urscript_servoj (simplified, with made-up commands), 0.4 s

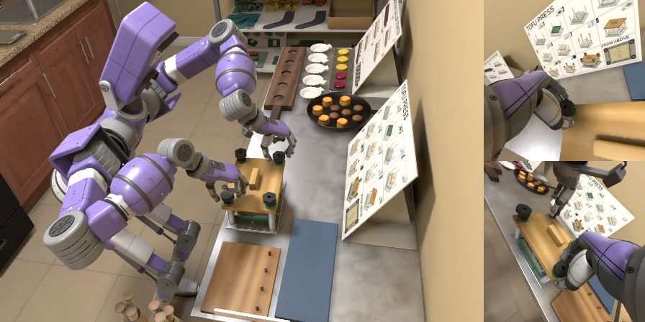R joints 146 71 -95 136 -96 67 -140, 427 -163 133, 1 -1 -100, 87 50 0, 43, tips 15 18 124, 23 76 125, 7 76 125, -10 40 66. L joints 153 15 -109 101 83 -89 113, 537 16 133, 0 0 -100, -86 -50 0, 43, tips 15 -18 124, 23 -76 125, 6 -76 125, -10 -40 66. Torso joints 334. Base. Camera 727 -914 936, -24 72 -65, 97 23 -10
right: servoj([2.5487, 1.2339, -1.6528, 2.3817, -1.6675, 1.1682, -2.4467])
right: rq_move(141)
right: set_thumb([0.015, 0.018, 0.124])
right: set_index([0.023, 0.076, 0.125])
right: set_middle([0.007, 0.076, 0.125])
right: set_ring([-0.010, 0.040, 0.066])
left: servoj([2.6737, 0.2649, -1.9004, 1.7662, 1.4412, -1.5490, 1.9683])
left: rq_move(141)
left: set_thumb([0.015, -0.018, 0.124])
left: set_index([0.023, -0.076, 0.125])
left: set_middle([0.006, -0.076, 0.125])
left: set_ring([-0.010, -0.040, 0.066])
set_torso([0.334])
set_base([0.000, 0.000, 0.0000])

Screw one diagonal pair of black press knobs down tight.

right: servoj([2.5437, 1.2396, -1.6499, 2.3743, -1.6505, 1.1557, -2.4822])
right: rq_move(162)
right: set_thumb([0.015, 0.022, 0.124])
right: set_index([0.023, 0.072, 0.125])
right: set_middle([0.007, 0.071, 0.125])
right: set_ring([-0.010, 0.040, 0.065])
left: servoj([2.6729, 0.2670, -1.9006, 1.7691, 1.4395, -1.5474, 1.9625])
left: rq_move(162)
left: set_thumb([0.015, -0.022, 0.124])
left: set_index([0.023, -0.072, 0.125])
left: set_middle([0.006, -0.071, 0.125])
